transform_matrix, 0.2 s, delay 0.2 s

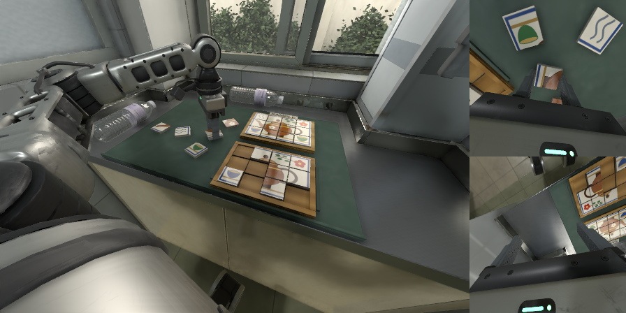R 399 -99 261, 0 0 -100, 0 100 0, 110. L 417 340 31, 0 0 -100, 55 84 0, 46. Base. Head 34 42. Camera 109 47 300, 61 42 -67, 56 -83 0
right matrix: -1.000 0.000 -0.001 0.399 0.000 1.000 0.001 -0.099 0.001 0.001 -1.000 0.261; gripper: 0.110
left matrix: -0.836 0.548 -0.004 0.417 0.548 0.836 0.002 0.340 0.004 0.000 -1.000 0.031; gripper: 0.046
base: 0.000 0.000 0.000
head: 0.600 0.734

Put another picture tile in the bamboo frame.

left matrix: -0.753 0.658 -0.002 0.398 0.658 0.753 0.002 0.304 0.003 0.000 -1.000 0.062; gripper: 0.039
head: 0.598 0.733
